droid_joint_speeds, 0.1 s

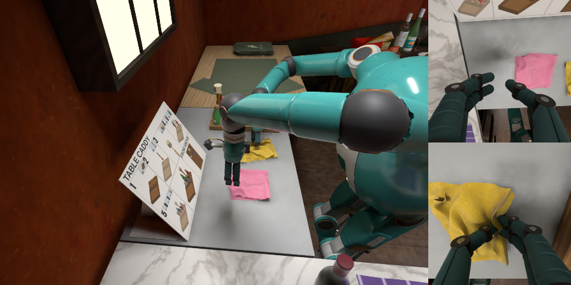R joints 67 56 -62 111 72 -88 152, 425 -184 18, 0 -1 -100, 8 -100 1, 0, tips 0 -10 146, 12 5 148, -12 4 147. L joints 122 61 -110 95 -65 70 -47, 505 194 178, -1 0 -100, -10 -99 0, 18, tips 0 18 146, 12 -17 146, -12 -17 146. Torso joints 462. Base. Camera 484 718 711, 11 -78 -61, -99 -11 -4

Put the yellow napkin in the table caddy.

[0.00, 0.00, 0.00, 0.00, 0.00, 0.00, 0.00, 1.00, 0.000, 0.000, 0.000, 0.000, 0.000, 0.000, 0.000, 0.000, 0.000, 0.00, 0.00, 0.00, 0.00, 0.00, 0.00, 0.00, 0.85, 0.000, 0.000, 0.000, 0.000, 0.000, 0.000, 0.000, 0.000, 0.000, 0.000, 0.000, 0.000, 0.00]
